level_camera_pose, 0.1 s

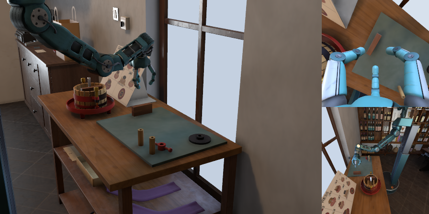R -90 494 1711, 7 98 18, 54 11 -84, 59, tips 0 -38 153, 33 19 153, -33 19 153. Base. Camera 678, 0 34 94, 100 0 0
R477624678507598518554511416059t500500500i500500500m500500500 B500500500

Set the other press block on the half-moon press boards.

R477629678507598518554511416059
